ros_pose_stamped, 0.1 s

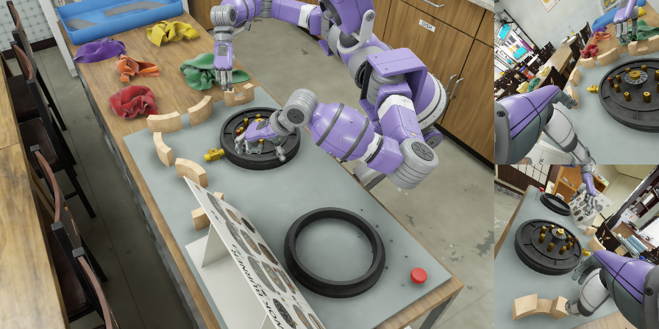R 500 -136 122, 0 0 -100, 31 95 0, 40, tips 15 19 124, 24 74 126, 6 74 125, -10 41 66. L 489 278 168, 0 0 -100, -83 56 0, 96, tips 15 12 123, 24 -104 125, 6 -107 125, -10 -40 66. Base. Camera 679 1052 967, -13 -68 -73, -97 23 -4
right_pose: {position: {x: 0.5000, y: -0.1357, z: 0.1223}, orientation: {x: -0.159, y: -0.987, z: 0.000, w: 0.000}}
right_gripper: {position: 0.0400}
right_thumb: {thumb_x: 0.0151, thumb_y: 0.0192, thumb_z: 0.1243}
right_index: {index_x: 0.0237, index_y: 0.0743, index_z: 0.1255}
right_middle: {middle_x: 0.0062, middle_y: 0.0742, middle_z: 0.1252}
right_ring: {ring_x: -0.0100, ring_y: 0.0405, ring_z: 0.0664}
left_pose: {position: {x: 0.4893, y: 0.2779, z: 0.1681}, orientation: {x: 0.471, y: -0.882, z: -0.001, w: 0.001}}
left_gripper: {position: 0.0960}
left_thumb: {thumb_x: 0.0151, thumb_y: 0.0125, thumb_z: 0.1229}
left_index: {index_x: 0.0236, index_y: -0.1038, index_z: 0.1250}
left_middle: {middle_x: 0.0062, middle_y: -0.1065, middle_z: 0.1252}
left_ring: {ring_x: -0.0102, ring_y: -0.0404, ring_z: 0.0660}
base: {forward: 0.0000, left: 0.0000, turn_left: 0.000}

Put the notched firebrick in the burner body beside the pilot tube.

right_pose: {position: {x: 0.4989, y: -0.1491, z: 0.1138}, orientation: {x: -0.131, y: -0.991, z: -0.001, w: -0.001}}
right_gripper: {position: 0.0402}
right_thumb: {thumb_x: 0.0150, thumb_y: 0.0190, thumb_z: 0.1243}
right_index: {index_x: 0.0237, index_y: 0.0737, index_z: 0.1256}
right_middle: {middle_x: 0.0062, middle_y: 0.0739, middle_z: 0.1248}
right_ring: {ring_x: -0.0100, ring_y: 0.0405, ring_z: 0.0667}
left_pose: {position: {x: 0.4893, y: 0.2778, z: 0.1684}, orientation: {x: 0.470, y: -0.883, z: -0.001, w: 0.002}}
left_thumb: {thumb_x: 0.0153, thumb_y: 0.0128, thumb_z: 0.1231}
left_index: {index_x: 0.0238, index_y: -0.1057, index_z: 0.1249}
left_middle: {middle_x: 0.0063, middle_y: -0.1063, middle_z: 0.1252}
left_ring: {ring_x: -0.0101, ring_y: -0.0399, ring_z: 0.0667}
base: {forward: -0.0001, left: 0.0002, turn_left: 0.000}
